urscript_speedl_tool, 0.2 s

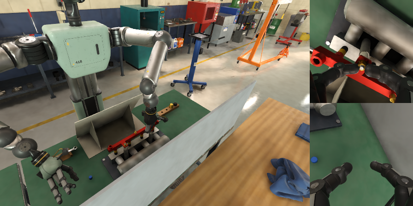R -312 692 317, 71 66 -23, 22 -51 -83, 30, tips 0 -25 144, 23 102 129, 0 23 146, -23 101 131. L 13 693 637, 4 99 11, -39 11 -91, 7, tips 0 14 128, 23 -98 133, 0 -11 130, -23 -103 128. Base. Camera 833, 3 61 79, 100 -5 0

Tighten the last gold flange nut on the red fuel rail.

speedl(in_tool([0.000, 0.000, 0.000, 0.00, 0.00, 0.00]), a=5) # right
rq_move(193) # right
set_thumb([0.000, 0.000, 0.000]) # right
set_index([0.000, 0.000, 0.000]) # right
set_middle([0.000, 0.000, 0.000]) # right
set_ring([0.000, 0.000, 0.000]) # right
speedl(in_tool([0.001, 0.004, 0.000, 0.01, 0.26, 2.02]), a=5) # left
rq_move(255) # left
set_thumb([0.000, 0.000, 0.000]) # left
set_index([0.000, 0.000, 0.000]) # left
set_middle([0.000, 0.000, 0.000]) # left
set_ring([0.000, 0.000, 0.000]) # left
set_base([0.000, 0.000, 0.00])
